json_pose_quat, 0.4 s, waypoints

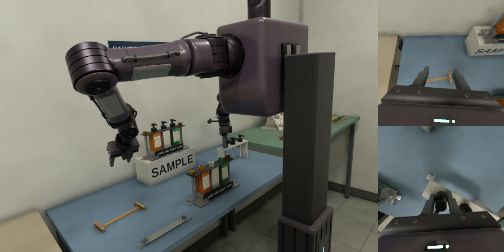R 516 -366 137, 0 1 -100, 56 -83 -1, 31. L 505 313 245, 64 -9 -77, -14 -99 0, 60. Base. Camera -396 737 589, 72 -65 -22, -68 -73 -7
{"right": {"position": [0.516, -0.366, 0.137], "rotation": [0.003, -0.956, -0.294, 0.000], "gripper": 0.031}, "left": {"position": [0.505, 0.313, 0.245], "rotation": [0.022, 0.938, -0.066, 0.340], "gripper": 0.060}, "base": [0.000, 0.000, 0.000]}

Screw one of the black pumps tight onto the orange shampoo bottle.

{"right": {"position": [0.511, -0.355, 0.260], "rotation": [0.003, -0.956, -0.294, -0.003], "gripper": 0.025}, "left": {"position": [0.506, 0.313, 0.245]}}
